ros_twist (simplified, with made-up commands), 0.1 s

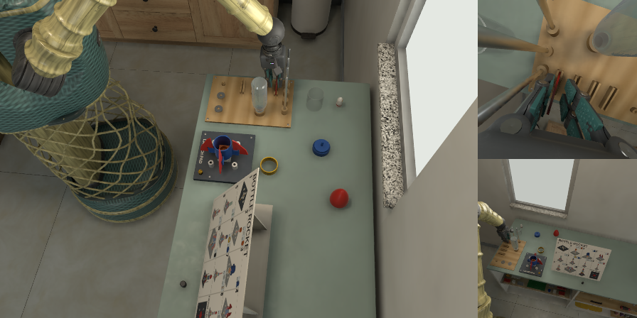R 784 -180 66, 8 -2 -100, -96 27 -8, 22. Base. Camera 577 -1101 1236, 2 47 -88, 99 -16 -6

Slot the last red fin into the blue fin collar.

twist: {linear: {x: 0.002, y: -0.002, z: 0.003}, angular: {x: 0.00, y: 0.00, z: 0.00}}
gripper: {position: 0.000}
cmd_vel: {linear: {x: 0.000, y: 0.000}, angular: {z: 0.00}}
